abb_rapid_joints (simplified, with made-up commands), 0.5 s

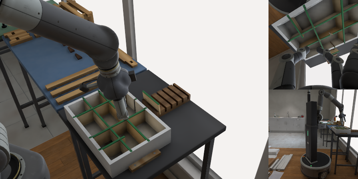R joints 42 -2 8 131 -6 47 -80, 406 -216 157, 19 -6 -98, 86 49 14, 22, tips 0 -24 176, 30 125 157, 0 22 178, -30 125 157. Torso joints 654. Base. Camera -211 -563 800, 70 34 -62, 39 -92 -6
MoveAbsJ [42.4,-1.7,8.0,131.1,-6.4,46.5,-79.9], v10, fine, tool0;
g_MoveTo 22.2;
Set_thumb [0.0,-23.9,175.8];
Set_index [30.3,124.8,156.9];
Set_middle [0.0,21.6,177.9];
Set_ring [-30.3,125.2,156.5];
Set_torso [653.9];
Set_base [0.0,0.0,0.0];

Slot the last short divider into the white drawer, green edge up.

MoveAbsJ [36.2,10.2,9.6,117.2,-15.9,46.6,-31.1], v300, fine, tool0;
g_MoveTo 23.1;
Set_thumb [0.0,-24.6,175.9];
Set_index [30.3,125.1,156.6];
Set_middle [0.0,21.5,177.8];
Set_ring [-30.3,125.2,156.6];
